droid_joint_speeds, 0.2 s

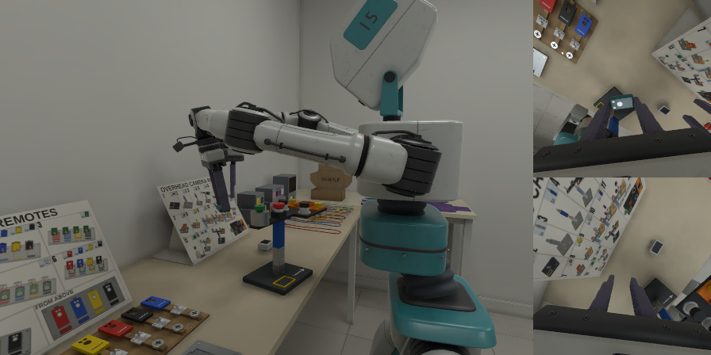R joints 112 10 -115 48 -60 90 107, 602 -130 236, -1 1 -100, -96 -27 0, 37. L joints 103 8 -91 54 -68 98 88, 531 31 237, -17 -13 -98, 64 -77 0, 53. Torso joints 356. Base. Camera 111 858 429, 32 -94 -12, -95 -32 0

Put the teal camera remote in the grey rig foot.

[-0.04, -0.04, -0.01, -0.09, 0.00, 0.01, -0.05, 0.71, -0.02, -0.05, -0.01, -0.09, -0.01, 0.01, -0.04, 0.66, 0.000, -0.204, -0.006, 0.45]
